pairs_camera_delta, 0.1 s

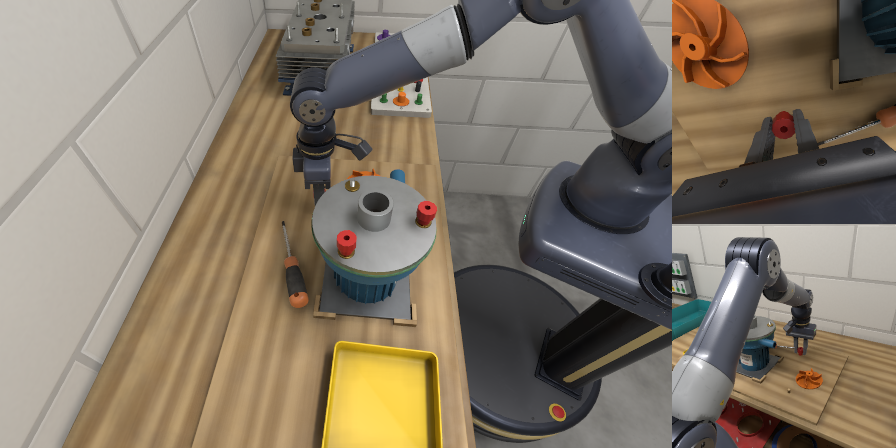R -34 -61 729, 0 62 78, 2 78 -62, 26. Base. Camera 596, 0 -62 -78

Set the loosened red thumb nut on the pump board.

position x=+0 y=+14 z=+17 rotation rx=-0.2 ry=+1.9 rz=+2.6 grip=-25 | base forward=+0 left=+0 turn_left=+0.0
